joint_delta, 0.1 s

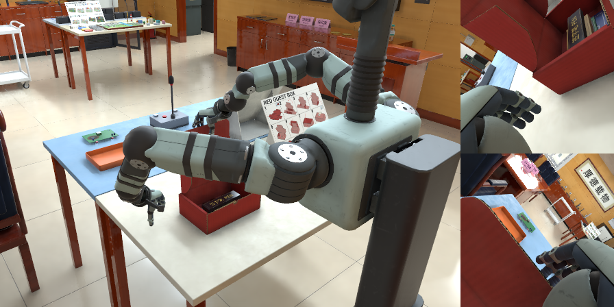R joints 113 7 62 81 51 22 -20, 640 -4 1064, 24 2 -97, 97 8 24, 62, tips 13 7 104, 17 87 105, 3 75 105, -10 72 102. L joints 105 43 22 83 -15 -21 -87, 549 254 882, 9 -12 -99, -56 81 -15, 70, tips 13 2 104, 18 -80 105, 3 -80 105, -10 -81 103. Torso joints 797. Base. Camera -387 771 1629, 67 -59 -45, -65 -76 2

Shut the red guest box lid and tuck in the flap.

R500500500500500499500494t500505500i500500500m500495500r500495500 L500500500500500500500501t500500500i500500500m500500500r500500500 B500500500
